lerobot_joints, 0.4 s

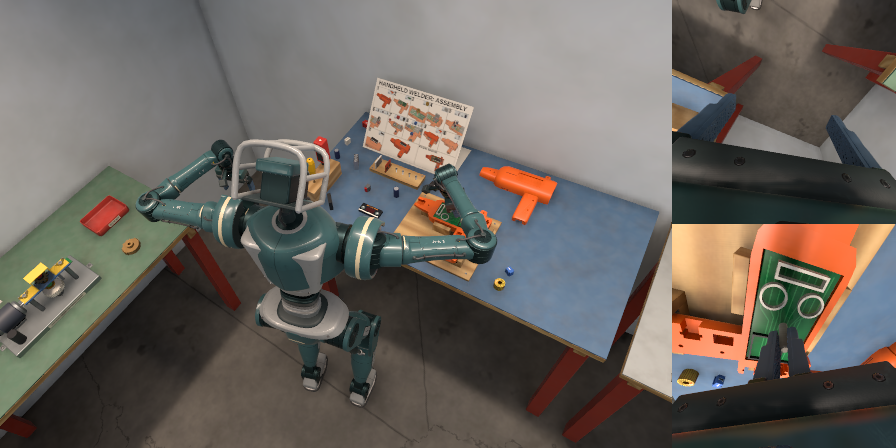R joints 70 71 -75 105 -111 92 -72, 438 -417 86, 7 -23 -97, 97 26 0, 10. L joints 132 97 -124 130 -89 98 -146, 299 386 154, 1 0 -100, 1 100 0, 110. Torso joints 425. Base. Camera -641 -509 1471, 53 29 -80, 33 -94 -12
{"right_j1.pos": 69.9, "right_j2.pos": 71.1, "right_j3.pos": -75.5, "right_j4.pos": 105.0, "right_j5.pos": -110.8, "right_j6.pos": 91.6, "right_j7.pos": -71.7, "right_grip.pos": 9, "left_j1.pos": 131.8, "left_j2.pos": 97.0, "left_j3.pos": -124.5, "left_j4.pos": 130.0, "left_j5.pos": -89.2, "left_j6.pos": 98.0, "left_j7.pos": -145.9, "left_grip.pos": 100, "t1.pos": 425.3, "forward.pos": 0.0, "left.pos": 0.0, "turn_left.pos": 0.0}

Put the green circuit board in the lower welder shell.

{"right_j1.pos": 68.1, "right_j2.pos": 70.7, "right_j3.pos": -76.4, "right_j4.pos": 104.4, "right_j5.pos": -112.1, "right_j6.pos": 89.2, "right_j7.pos": -71.2, "right_grip.pos": 0, "left_j1.pos": 131.8, "left_j2.pos": 97.0, "left_j3.pos": -124.5, "left_j4.pos": 130.0, "left_j5.pos": -89.2, "left_j6.pos": 98.0, "left_j7.pos": -146.0, "left_grip.pos": 100, "t1.pos": 425.3, "forward.pos": -0.1, "left.pos": 0.2, "turn_left.pos": 0.0}
